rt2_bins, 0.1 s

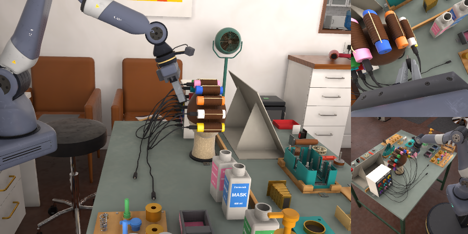R 414 -436 258, 23 -32 -92, -83 -56 -1, 12. Base. Camera -439 -1042 545, 76 56 -32, 60 -80 4

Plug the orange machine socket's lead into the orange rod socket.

0 129 125 128 127 129 135 255 128 128 128
